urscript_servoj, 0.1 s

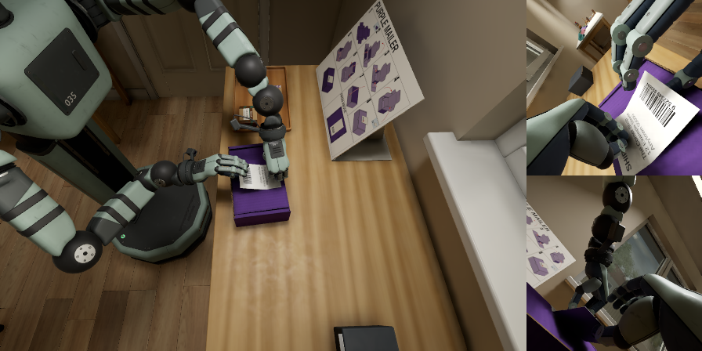R joints 34 29 93 110 -75 20 -164, 525 -56 903, 90 15 -41, 40 5 91, 36, tips 12 15 104, 18 63 105, 3 63 105, -11 64 102. L joints 105 6 50 65 20 -23 -72, 602 -31 865, 0 0 -100, -47 88 0, 0, tips 11 -32 101, 18 -38 103, 3 -39 103, -11 -42 102. Torso joints 685. Base. Camera 655 -360 1476, -11 46 -88, 97 23 0
servoj([0.6013, 0.5048, 1.6203, 1.9191, -1.3004, 0.3521, -2.8622]) # right
rq_move(142) # right
set_thumb([0.012, 0.015, 0.104]) # right
set_index([0.018, 0.063, 0.105]) # right
set_middle([0.003, 0.063, 0.105]) # right
set_ring([-0.011, 0.064, 0.102]) # right
servoj([1.8259, 0.1048, 0.8799, 1.1380, 0.3442, -0.3934, -1.2596]) # left
rq_move(255) # left
set_thumb([0.011, -0.032, 0.101]) # left
set_index([0.018, -0.038, 0.103]) # left
set_middle([0.003, -0.039, 0.103]) # left
set_ring([-0.011, -0.042, 0.102]) # left
set_torso([0.685])
set_base([0.000, 0.000, 0.0000])

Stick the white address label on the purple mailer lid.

servoj([0.6032, 0.5052, 1.6215, 1.9183, -1.2980, 0.3550, -2.8602]) # right
rq_move(144) # right
set_thumb([0.013, 0.016, 0.104]) # right
servoj([1.8109, 0.1009, 0.8743, 1.1275, 0.3438, -0.3968, -1.2625]) # left
rq_move(248) # left
set_thumb([0.011, -0.028, 0.102]) # left
set_index([0.019, -0.043, 0.105]) # left
set_middle([0.003, -0.043, 0.106]) # left
set_base([0.000, 0.000, 0.0002])
